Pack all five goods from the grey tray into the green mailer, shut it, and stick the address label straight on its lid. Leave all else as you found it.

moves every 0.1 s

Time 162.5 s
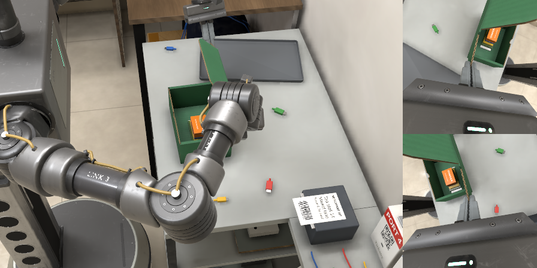C551 R519737446501586552600498502002e490685356 L505737520519586452406502466002e448684597

R492502502500519500500 L493503495500481501500
R492502502500517501500 L494503495500484501500
R494501502500513501500 L496503496500488501500
R496501502500508501500 L497503497500492501500
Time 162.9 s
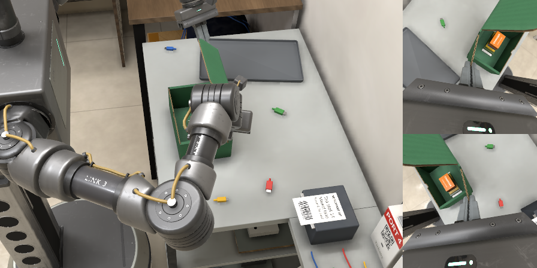C551 R516738447512585551598498480002e489685354 L502737519530585457416502446002e446684598

hold
hold
R500501501
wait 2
L501503499
R501501501 L502503499 B499500500
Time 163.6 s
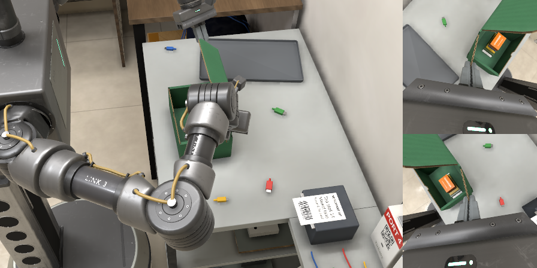C551 R515738447514585550597498477002e489685354 L502737518531585458418502443002e446684598

R503501501 L503503499 B498500500
R504501502 L504503500 B496500500
R505501502 L506503500 B495500500
R506501502 L507503500 B494500500
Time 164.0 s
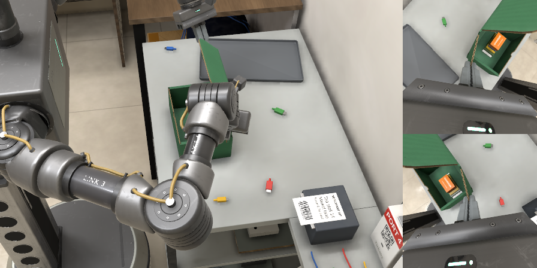C551 R515738447513585550597498477002e488685354 L502737518531585458418502443002e445684597

R508501502 L508503500 B493500500
R509501502 L510503500 B492500500
R510501502 L511503500 B491500500
R511501503 L512503501 B489500500
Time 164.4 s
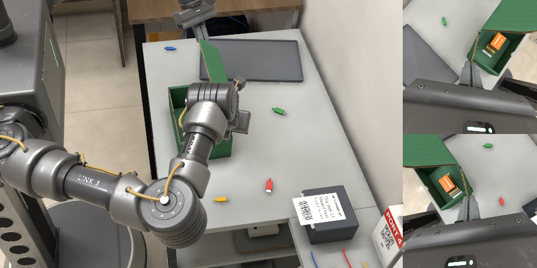C551 R515738447514585550597498477002e485685355 L502737518531585458418502443002e444684596

R513501503 L513503501 B488500500
R513501503 L514503501 B487500500
R515501503 L515503501 B487500500
R516501503 L516503501 B486500500
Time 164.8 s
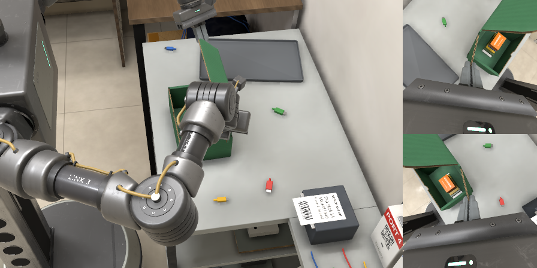C551 R515738447514585550597498477002e481685356 L502737518531585458418502443002e440685593

R516501503 L517503501 B486500500
R517502504 L518503502e508496491 B484500500
R518502504 L518503502 B484500500
R519502504 L519503502 B483500500
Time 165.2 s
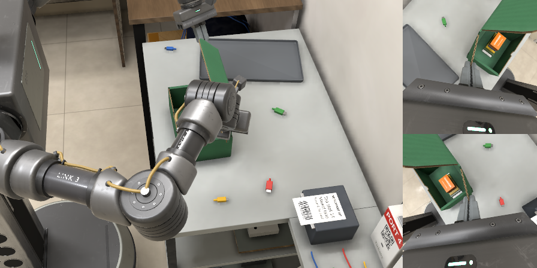C551 R515738447513585550597498477002e477685359 L502737518531585458417502444002e436683590

R519502504 L520503502 B483500500
R520502504 L520503502 B482500500
R520502504 L521503502 B482500500
R521502504 L521503502 B482500500
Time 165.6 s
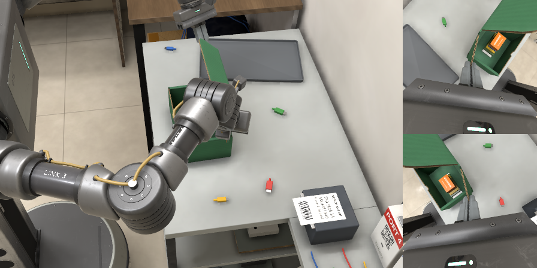C551 R515738447513585550597498477002e471685362 L502737518531585458418502443002e432683585

R521502504 L521503502 B482500500
R521502504 L522503502 B482500500
R521502504 L521503502 B482500499
R521502504 L521503502 B482500499
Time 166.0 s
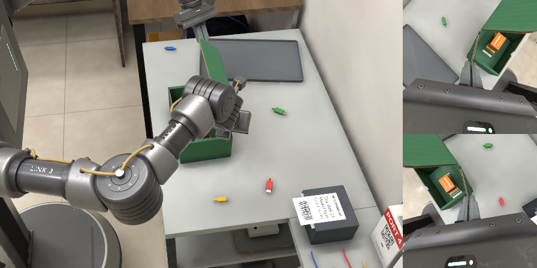C551 R515737447513585550597498477002e466684366 L502737519531585458417502444002e429683580

R521502504 L521503502 B482500500
R520502503500501500500 L521503501 B482500500
R520502503 L520503501 B483500500
R519502503 L520503501 B483500500
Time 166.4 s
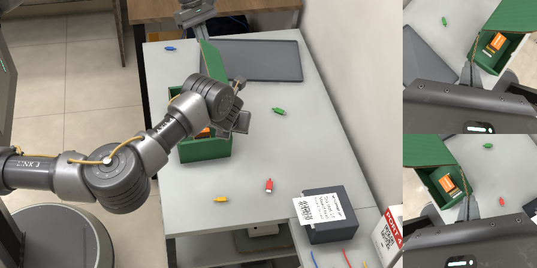C551 R515737447513585550597498477002e460683371 L502737519531585458418502444002e425682574

R519502503 L519503501 B484500500
R519502503 L519503501 B485500500
R518502503 L518503501 B486500500
R517502503 L517503501 B486500500
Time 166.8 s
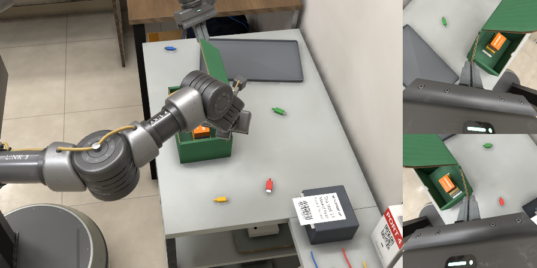C551 R516737447513585550597498477002e455682378 L502737519531585458417502444002e422681567

R516502503 L516503501 B487500500
R515502503 L515503500 B488500500
R514502502 L514503500 B489500500
R513502502 L513503500 B489500500
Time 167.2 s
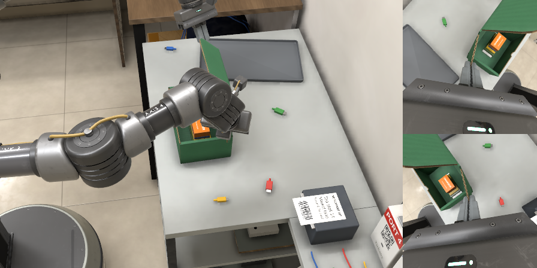C551 R516737447513585550597498477002e451681384 L502737519531585458418502443002e420680561

R512502502 L512503500 B490500499
R510502502 L510503500 B492500499
R509502502 L509503499 B494500500
R508502501 L508503499 B495500500
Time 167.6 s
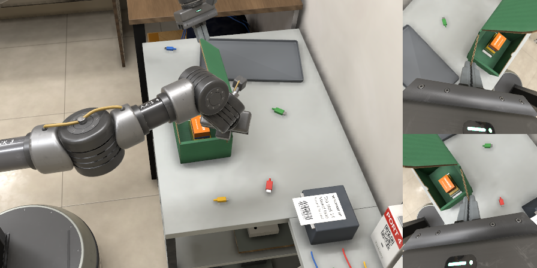C551 R516737447514585551597498477002e447681390 L502737519531585458417502444002e419680555

R507502501 L507503499 B495500500
R505502501 L505503499
R504502500 L504503498 B498500500
hold
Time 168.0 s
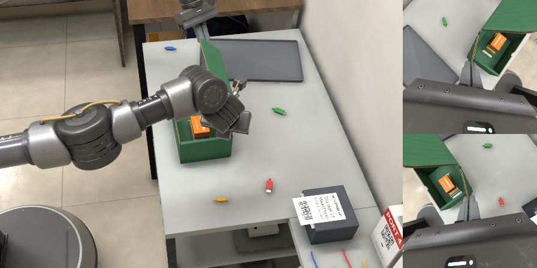C551 R516737447514585551597498477002e446681393 L503737519531585458417502444002e419680553

hold
hold
R500502500500502500500 L500501498500498500500
R499502500500505500500 L499502497500495500500
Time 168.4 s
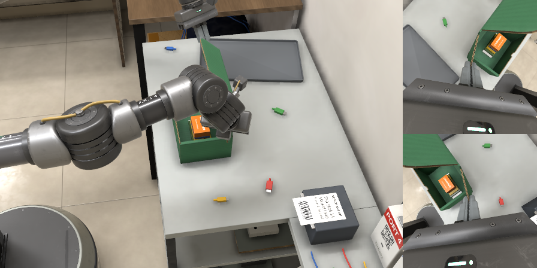C551 R516737447514585550597498476002e446680393 L503737518532585458418502442002e419680553

R496503501500511501500 L497503495500490501500
R493503502500516501500 L495504493499485501500
R492504503500520501500 L494504491499481501500
R491503503500521500500 L494504490499479500500
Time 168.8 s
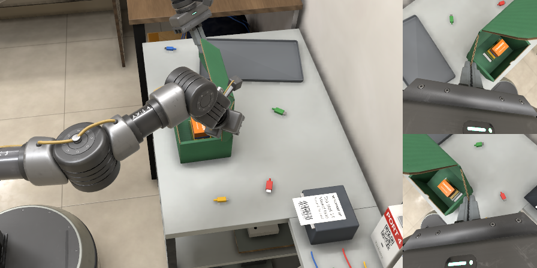C551 R513737448524585547590498456002e446683382 L501737516540585465432502427002e416682560

R492503504500522501500 L495504490499479501500
R492503505500522501500 L495504489499479501500
R493503506500522501500 L496504489500479501500
R493503506500522501500 L496504489500479501500
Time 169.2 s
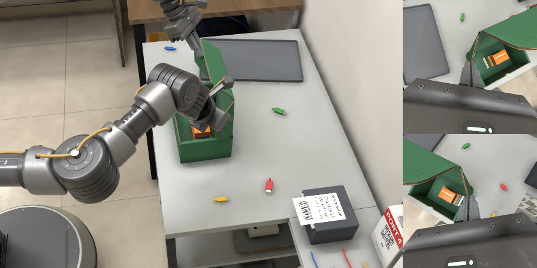C551 R510738450537585538574498432002e446685377 L498737513549584478456502410002e415683563

R494503507500522501500 L497504489499479501500
R495503508500522501500 L498504489499479502500
R495503508500522501500 L499504489499479502500
R496503509500522501500e500489522 L499504489500479502500e509491475
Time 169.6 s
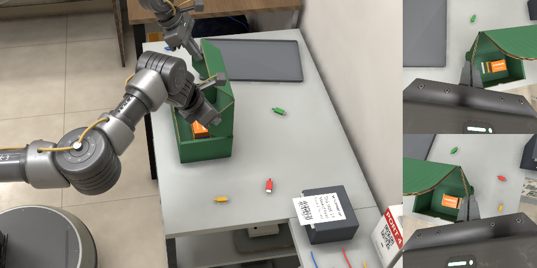C551 R508738452545584528554499416002e446685381 L497737510553584489479501402002e417683558

R496503509500522501500e498482524 L500504489500479501500e507484473
R497503509500522501500e496477529 L500504489499479502500e507479469
R497503509500522501500e495478532 L501504489499479502500e506478465
R498503509500521500500e494479533 L501504489499479501500e505479464
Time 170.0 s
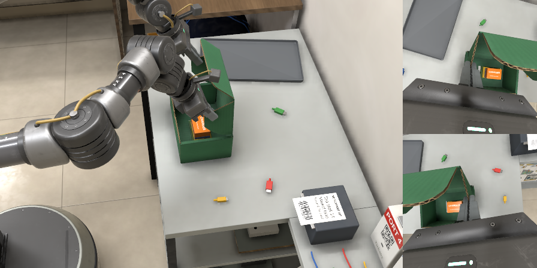C551 R506738456552584513525500403002e445677391 L497737506554584506511500401002e420676547

R495506506501517496500e496488520 L498507491500483496500e502485476
R492509503503511490500e498493506 L493510493501489490500e500495492
R488512500504506484500e499497493 L489514496503495484500e499503506
R486514498504502482500e501502492 L486516497503498482500
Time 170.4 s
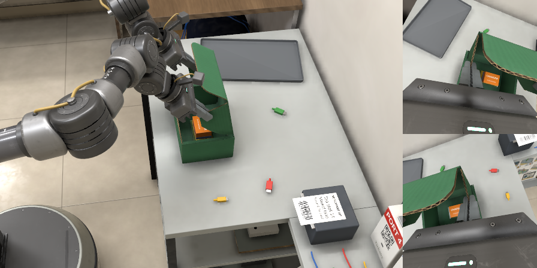C551 R503740457564576508512501401002e444674395 L495740503563576515524499403002e420672542

R486516498503501481500 L486517498503500481500
R487517497503500481500 L487518498504500481500e504506493
R488517498504500480500 L488518498504500480500e506505484
R488518498504500481500 L488519498504500481500e508505473
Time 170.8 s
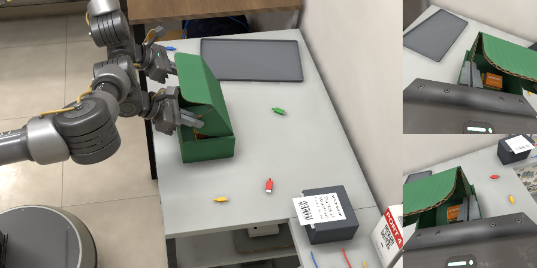C551 R498746456584553511512503401002e445678394 L489746502583552518524497403002e421675541

R489518498504500481500e502518524 L490519499504500481500e510510464
R491516499503500483500e500515531 L492517499503500483500e510513457
R494513499502500487500e498511530 L494513500503500487500e508512461
R496508500502500492515e498508522 L496508500502500492500e505510471
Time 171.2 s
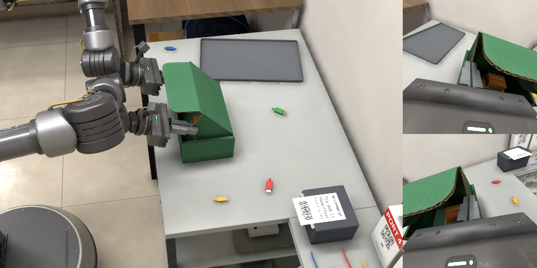C551 R495752456594533513512504401002e445685404 L487752502592533520522495403002e425680527

Re498503512 L498504500e502504484
hold
R499500500
hold
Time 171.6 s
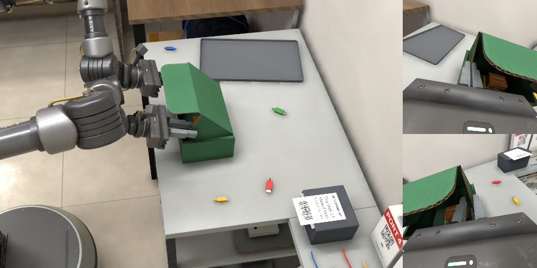C551 R495752456594531513512505401017e445685408 L486752502593531520522496403002e425680523

hold
R500500500499499500500
R497499498498498499500e499495501
R492497496497496499500e497488504
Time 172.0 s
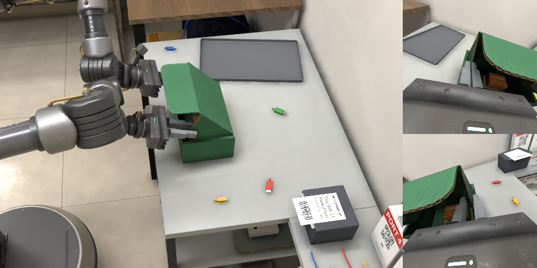C551 R494752455594531514514504401017e445685407 L486752502593531520522496403002e425680523

R483494493494493499500e494479509
R476492490492491499500e490472516
R476492489493492499500e487471523
R481493490495494500500e484474526
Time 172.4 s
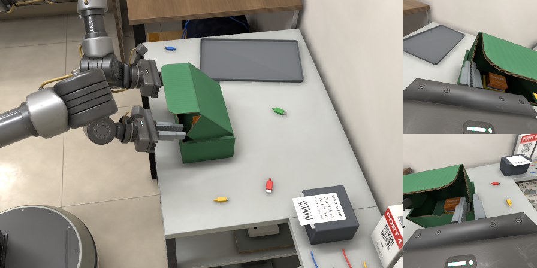C551 R486749452593531522524495403017e442676412 L486752502593531520522496403002e425680523

R490496491498497501500e492480508
R497499490501498504500e500485480
R502502484504498508500
R503502478507497512500e507486403 L500501499
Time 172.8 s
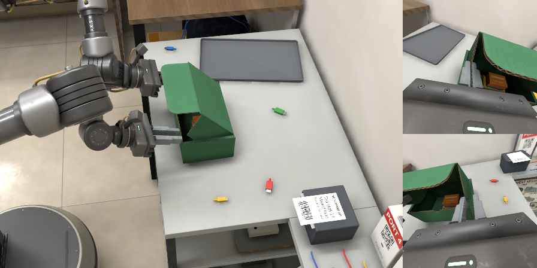C551 R485749447590537525527498404017e441669407 L486752502593531520522496403002e425680523

R503499475509495514500e502498377
R503497475510494515540e494516372
R506495481511492516540e487528387
R510494489511492516540e484528416
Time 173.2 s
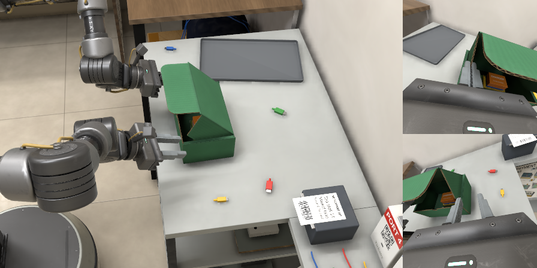C551 R486749439579550536533516407043e440672365 L486752502593531520523496403002e425681523

R514493497511492517540e485519444
R516493501511492517530e487509464
R517492503511492518500e490504477
R516492503511493517500e493503485
